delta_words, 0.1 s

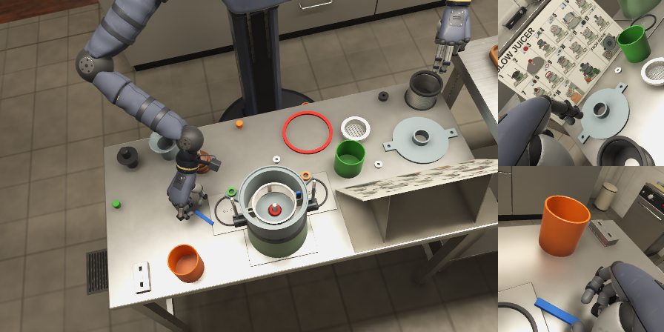R -260 1148 482, 21 97 -16, -62 1 -79, 12, tips 17 28 106, 17 66 107, 6 44 75, -10 41 66, -21 39 60. L 436 977 851, 0 100 0, 17 0 99, 92, tips 15 7 124, 24 -101 125, 6 -101 125, -10 -40 66, -22 -39 59. Base. Camera 1178, -8 88 47, 100 9 0

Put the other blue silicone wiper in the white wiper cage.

R right 1 down 16 near 1 tipnear 1 ccw 1 tipright 1 open 1t500500500i500500500m500500500r500500500l500500500 L right 0 close 1t500500500i500500500m500500500r500500500l500500501 B500500500
